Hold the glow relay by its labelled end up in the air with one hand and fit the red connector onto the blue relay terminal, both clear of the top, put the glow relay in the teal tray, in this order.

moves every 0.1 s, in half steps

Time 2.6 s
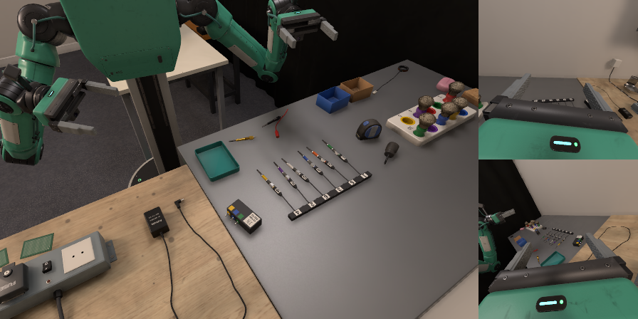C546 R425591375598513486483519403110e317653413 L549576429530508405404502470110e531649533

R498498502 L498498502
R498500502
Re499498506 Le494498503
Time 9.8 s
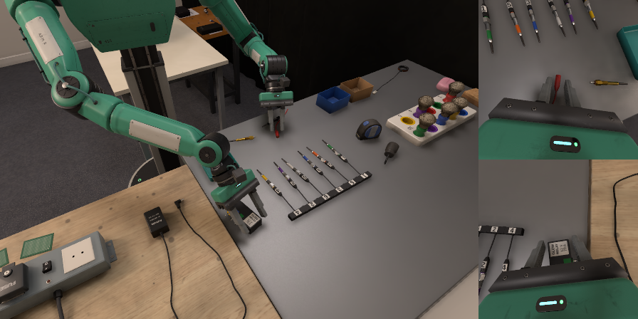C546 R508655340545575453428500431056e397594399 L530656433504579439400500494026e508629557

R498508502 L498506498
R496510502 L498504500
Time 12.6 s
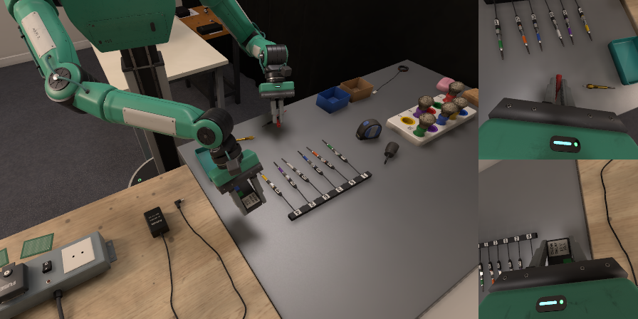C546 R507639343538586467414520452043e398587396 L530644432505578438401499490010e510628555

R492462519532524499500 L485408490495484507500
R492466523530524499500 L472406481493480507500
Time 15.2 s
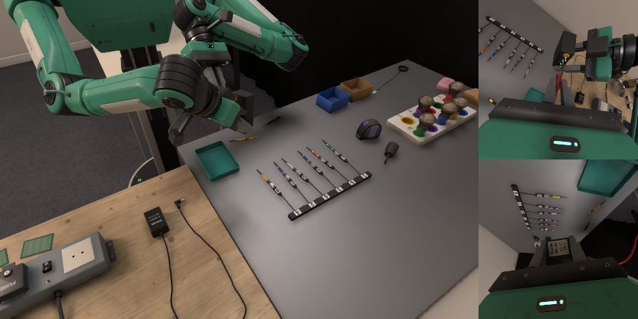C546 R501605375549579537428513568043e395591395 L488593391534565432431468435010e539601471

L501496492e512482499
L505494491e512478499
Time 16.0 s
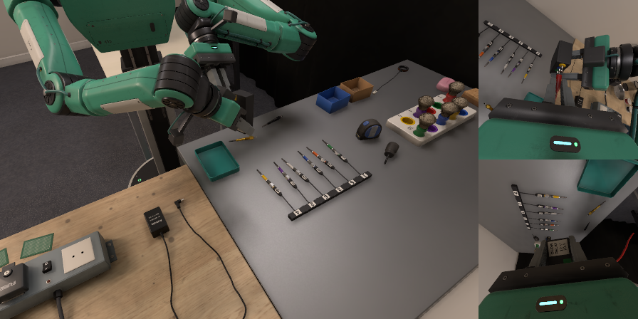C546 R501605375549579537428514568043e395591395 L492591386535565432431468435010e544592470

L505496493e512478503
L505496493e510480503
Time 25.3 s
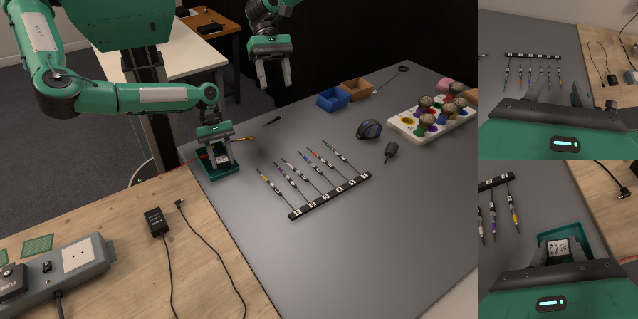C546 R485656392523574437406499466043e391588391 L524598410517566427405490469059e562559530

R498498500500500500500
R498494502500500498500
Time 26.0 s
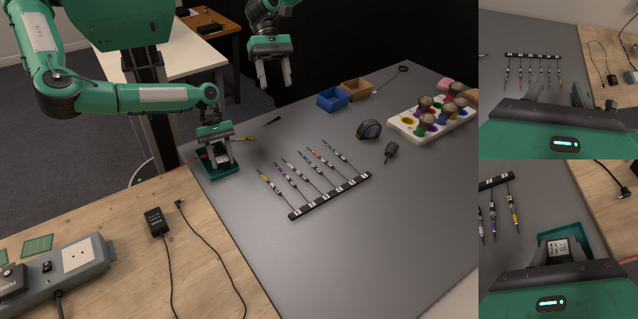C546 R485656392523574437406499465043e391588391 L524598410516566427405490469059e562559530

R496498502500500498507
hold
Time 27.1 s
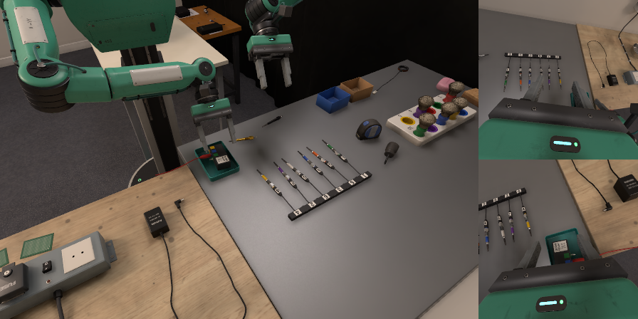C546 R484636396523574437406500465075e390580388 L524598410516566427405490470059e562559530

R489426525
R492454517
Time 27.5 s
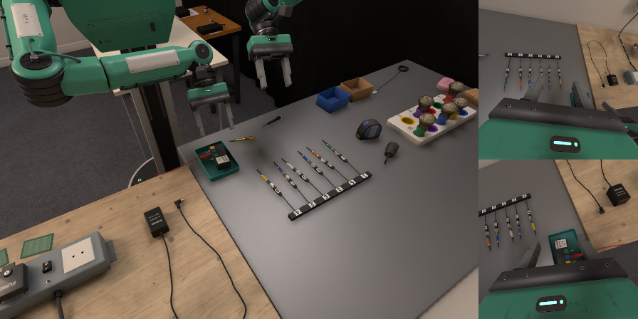C546 R482628399523574437406500465075e390576387 L524598410516566427405490469059e562559530

hold
hold
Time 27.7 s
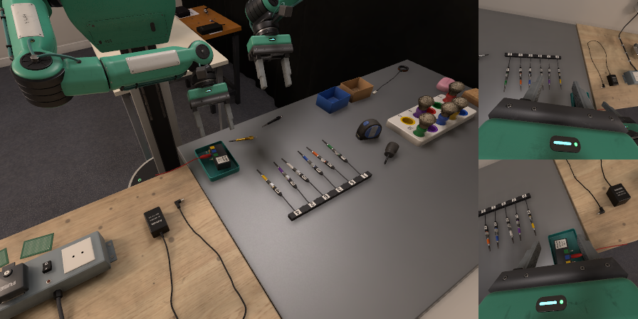C546 R483628399523574437406500465075e390576387 L524598410517566427405490469059e562559530

hold
hold
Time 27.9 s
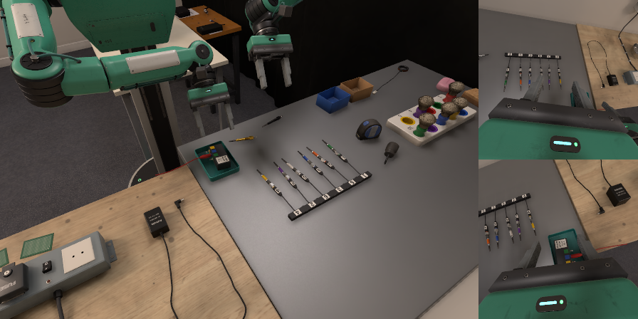C546 R482628399523574437406500465075e390576387 L524598410516566427405490469059e562559530

hold
hold
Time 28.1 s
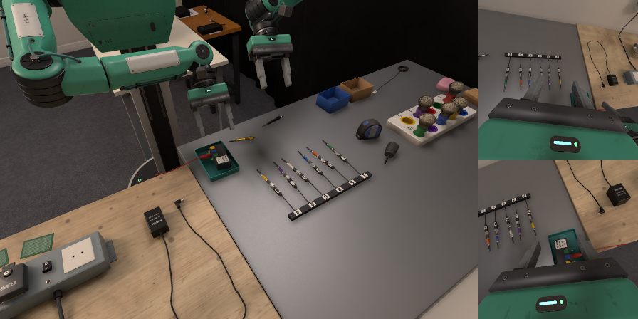C546 R483628399523574437406500465075e390576387 L524598410516566427405490469059e562559530

hold
hold
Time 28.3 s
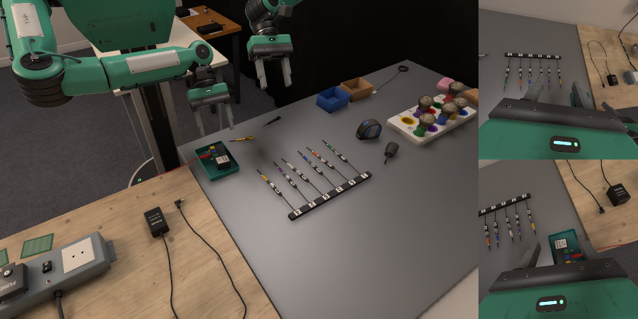C546 R483628399523574437406500465075e390576387 L524598410517566427405490469059e562559530

done
